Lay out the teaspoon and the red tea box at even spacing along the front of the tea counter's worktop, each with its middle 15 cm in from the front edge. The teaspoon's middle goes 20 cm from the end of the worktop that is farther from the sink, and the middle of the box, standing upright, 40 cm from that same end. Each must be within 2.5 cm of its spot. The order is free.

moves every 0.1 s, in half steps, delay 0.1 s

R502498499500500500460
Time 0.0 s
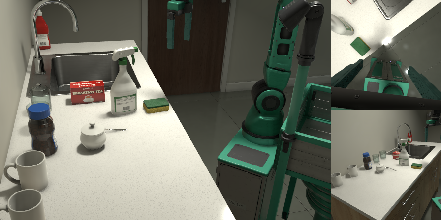C528 R518612607500600500551500586128e621543583

R490502498500496500460
R468510494500490500460
R445520491500486500470
R425526488500482500500
R413532487500478500500
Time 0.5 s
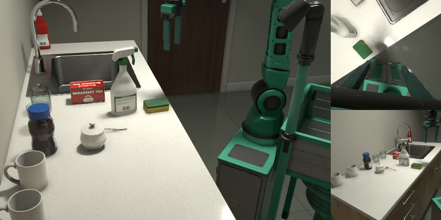C528 R506616605501600500543500590087e609543584

R407536486501478502500
R400538486501478502500
R403536485500478502500
R400538486500478502500
R400540486500478502500
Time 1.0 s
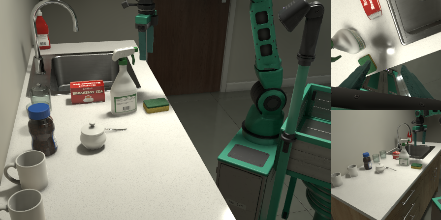C528 R479626602501600500523500597087e583548584

R399540486500478502500
R400538486500480502500
R401538484500478502500
R403538485500478502500
R399538484500478502500
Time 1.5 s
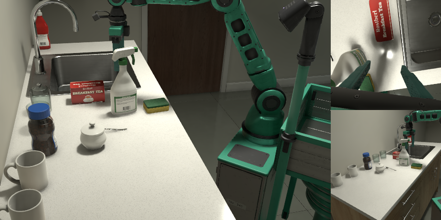C528 R454636599501600500504500600087e561557586

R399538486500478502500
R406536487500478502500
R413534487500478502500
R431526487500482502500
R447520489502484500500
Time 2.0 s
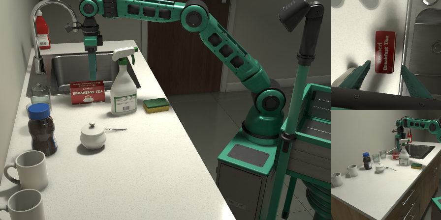C528 R428646595501600500484500599087e534577589

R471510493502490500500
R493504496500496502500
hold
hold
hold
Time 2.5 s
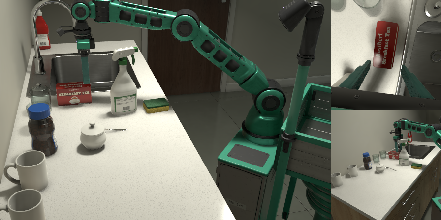C528 R422648594500600500478500597087e526586590

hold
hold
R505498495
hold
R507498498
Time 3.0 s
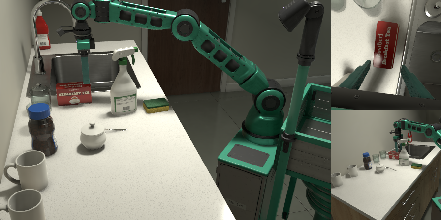C528 R422648594500600500478500597087e526586590

hold
hold
R492490492499498504500
R479484487498498508500
R465490481498498510500
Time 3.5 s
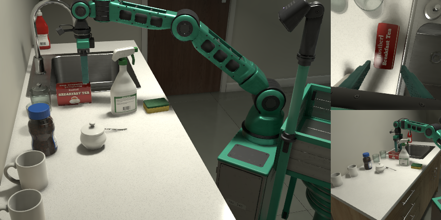C528 R420647593497600499477500597087e525587590

R457498475497498512500
R461504476499498512500
R473504483500498510500
R488502489
R501502496500500502500
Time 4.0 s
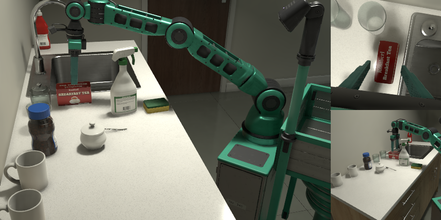C528 R410647588490599498475500597087e520594589

R507500498500500502500
hold
hold
R502518499
R500538498500500500497
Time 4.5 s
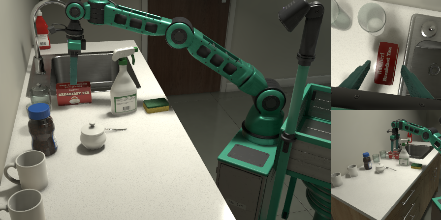C528 R410648588489599497475500597087e520594589

R500556498
R502558499
R504550499
R504536499500500502497
R505522497500500502497
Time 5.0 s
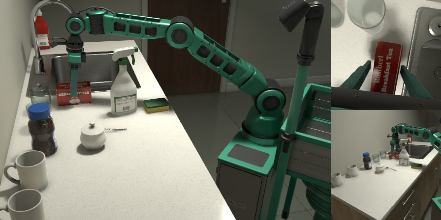C528 R409662589489599497475500597083e521592588

R505514497502500500497
R504506499502500500497
R504502499500500500497
R504498499500500500497
R503498497500500500497
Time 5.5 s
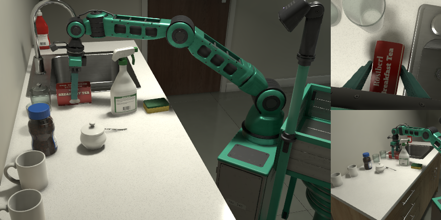C528 R409664589489599497475500597075e521592587

R505498497500500502497
R505498497500500502497
R505498497500500500497
R504502499500500498497
R504500499500500500497
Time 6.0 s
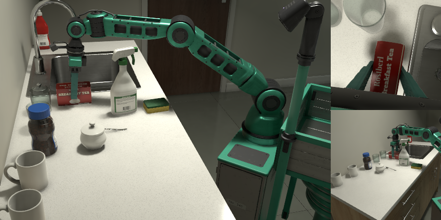C528 R409664589489599497476500597068e521592588

R505498497500500500497
R505498497502500500497
hold
R504498499500500500497
hold
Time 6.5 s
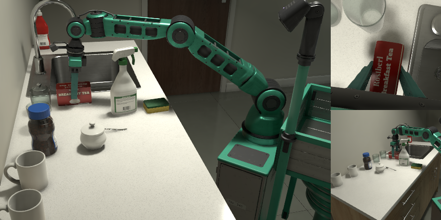C528 R409664589489599497476500597065e521592587

R504498499500500500497
hold
hold
R505474497
R505448497
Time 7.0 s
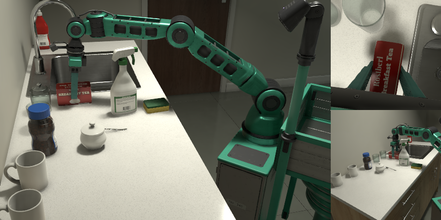C528 R409664589489599497476500597065e521592587

R507426498
R510414494500500500497
R518410476
R528416453
R538438427
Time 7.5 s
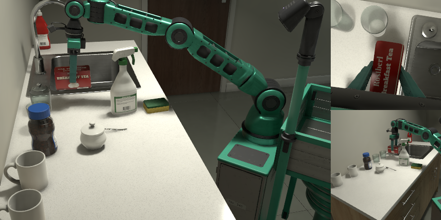C528 R411643585489599497476500597065e520594588

R545460410
R547474398
R547484398
R550490397
R549494399
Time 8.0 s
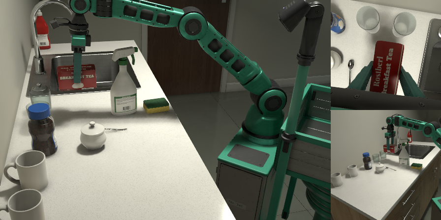C528 R423634558489599497476500597065e533578573

R550498403
R554498404
R559498403
R562498408
R571498412
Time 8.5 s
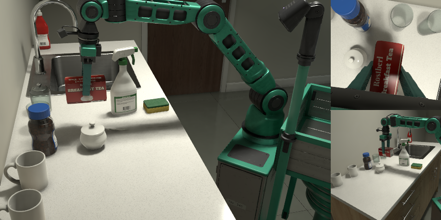C528 R437635532489599497476500597065e546569561

R578496418
R583496428
R592498436
R598498452
R608500462
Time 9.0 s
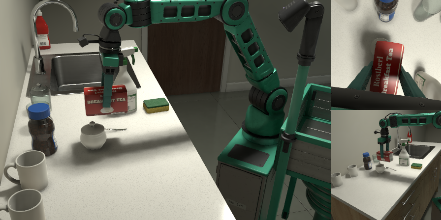C528 R460635514489599497476500597065e565559555

R609504475
R609512483
R600532487
R592554487e541484510
R566570491
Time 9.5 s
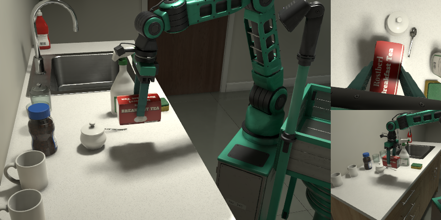C528 R486642510488599497476500597065e585550560

R543574492
R521564499500500500500
R511544498
R504524499
hold
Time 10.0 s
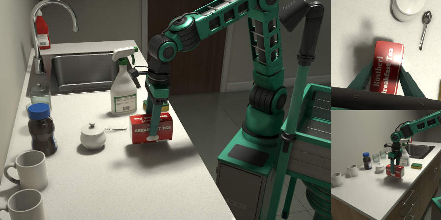C528 R492657509488599497476500597065e586550559

hold
hold
hold
hold
R503516497
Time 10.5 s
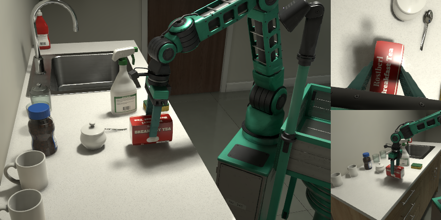C528 R492657509488599497476500597065e586550559

R501534494
R501532496
R502520499
R502510499
R502506499500500500522
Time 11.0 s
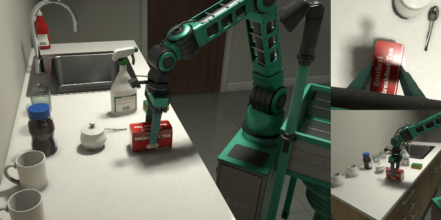C528 R492664509488599497476500597065e584551557

hold
hold
hold
hold
hold
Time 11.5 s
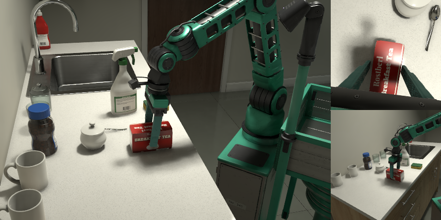C528 R492664509489599497476500597087e583551557

R502478499
R502454499
R502432499
R498420501
R483420510500500498500
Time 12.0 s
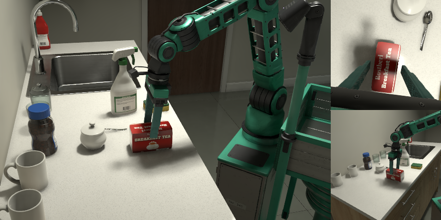C528 R492651509488599497476500597087e587549560

R462434522503500497460
R440466535503500497460
R425498546501500494460
R418520550501500494500
R420530549501500494460
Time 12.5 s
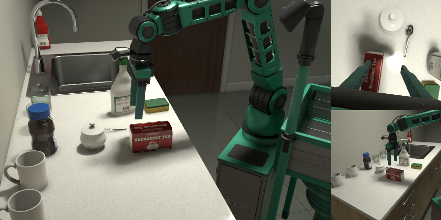C528 R475645519493600498476500597055e575553559

R425538546501500494485
R429546545501500496500
R442554537501500496500
R458558527501500496500
R476554515501500496500
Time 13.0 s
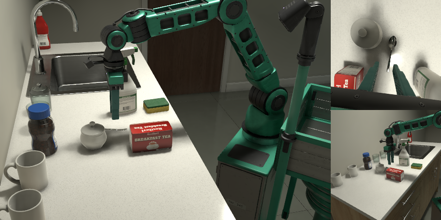C528 R458658530499600499475500597040e556562558

R490542506
R500522500502500499500
hold
hold
hold
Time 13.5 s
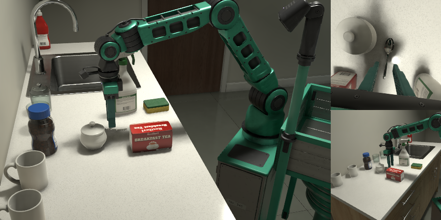C528 R456664531500600500475500597040e553565557

R504516501500498502500
R505534503
R503534503500498500500
R502524500
R502516499
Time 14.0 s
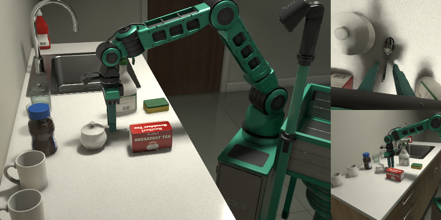C528 R456671532500600500474500597040e552566557

R502510499
hold
hold
R504498499500500500460
hold
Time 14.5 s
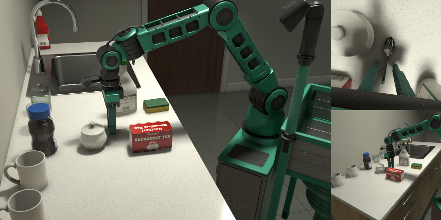C528 R457672532500600500474500597040e552566556

R502498499
hold
hold
hold
hold
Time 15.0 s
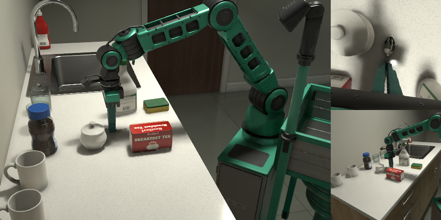C528 R457672532500600500474500597006e552566557

hold
R502476499
R502450499
R502426499
R503414497
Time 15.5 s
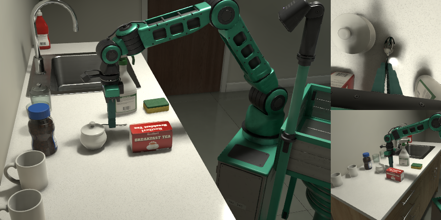C528 R456663532500600500474500597006e554564558

R513406491
R528408480
R552434463
R574464448
R584490436
